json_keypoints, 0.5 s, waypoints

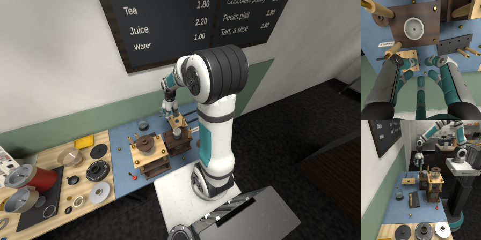R 524 -12 344, 4 2 -100, 87 49 4, 36, tips 0 -26 146, 25 -8 147, 15 21 146, -15 21 147, -25 -8 147. Base. Head -25 52. Camera 10 155 972, 56 -26 -79, -42 -91 0
{"arm": {"points": [518.6, -14.3, 463.5, 499.1, -26.0, 342.4, 548.1, 1.7, 344.9], "thumb": [0.0, -26.3, 146.4], "index": [25.2, -8.3, 146.9], "middle": [15.5, 21.1, 146.1], "ring": [-15.3, 21.2, 146.8], "little": [-25.3, -8.1, 146.7]}, "base": [0.0, 0.0, 0.000], "head": [-0.436, 0.907]}

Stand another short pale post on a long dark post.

{"arm": {"points": [569.2, 149.9, 378.1, 561.5, 146.1, 255.1, 610.5, 172.8, 264.2], "index": [25.1, -8.1, 146.9], "middle": [15.7, 21.3, 146.3], "ring": [-15.1, 21.1, 146.8], "little": [-25.4, -8.0, 146.7]}, "base": [0.0, 0.2, 0.000]}
